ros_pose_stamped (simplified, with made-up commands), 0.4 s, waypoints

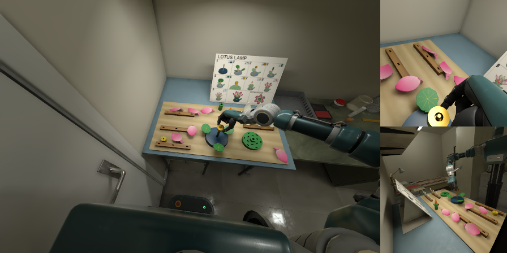R 481 -117 133, -19 31 -93, 83 55 1, 15, tips 16 27 124, 15 69 125, 7 45 62, -10 43 56, -22 42 51. Base. Head 7 58. Camera 122 3 684, 53 6 -85, 11 -99 0
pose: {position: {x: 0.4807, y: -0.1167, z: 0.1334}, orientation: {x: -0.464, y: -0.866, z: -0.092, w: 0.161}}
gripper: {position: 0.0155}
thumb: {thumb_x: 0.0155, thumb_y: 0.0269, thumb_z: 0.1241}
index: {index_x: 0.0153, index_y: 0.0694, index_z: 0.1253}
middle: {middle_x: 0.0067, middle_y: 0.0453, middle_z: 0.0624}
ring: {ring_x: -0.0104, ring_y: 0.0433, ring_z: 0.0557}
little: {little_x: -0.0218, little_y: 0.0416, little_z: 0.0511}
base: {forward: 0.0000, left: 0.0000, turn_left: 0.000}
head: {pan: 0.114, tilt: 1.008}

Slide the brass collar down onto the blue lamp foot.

pose: {position: {x: 0.4809, y: -0.1174, z: 0.1013}, orientation: {x: -0.464, y: -0.866, z: -0.092, w: 0.161}}
gripper: {position: 0.0004}
thumb: {thumb_x: 0.0172, thumb_y: 0.0452, thumb_z: 0.1188}
index: {index_x: 0.0177, index_y: 0.0502, index_z: 0.1201}
middle: {middle_x: 0.0067, middle_y: 0.0445, middle_z: 0.0629}
ring: {ring_x: -0.0102, ring_y: 0.0428, ring_z: 0.0558}
little: {little_x: -0.0212, little_y: 0.0411, little_z: 0.0515}
base: {forward: 0.0001, left: 0.0000, turn_left: 0.000}
